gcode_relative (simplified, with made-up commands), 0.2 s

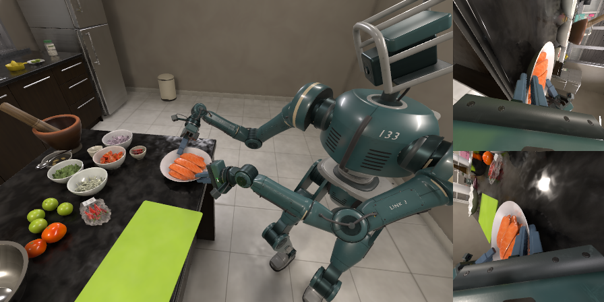R 452 -533 31, 73 34 -59, -16 -75 -64, 6. L 468 -347 31, 35 -81 -47, 1 -49 87, 10. Camera 758 152 595, -51 -61 -61, -78 63 2

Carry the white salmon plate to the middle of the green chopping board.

T1 G91 G1 X0.0 Y0.0 Z0.0 A0.0 B0.0 C0.0 S0.0
T2 G91 G1 X0.0 Y0.0 Z0.0 A0.0 B0.0 C0.0 S0.0
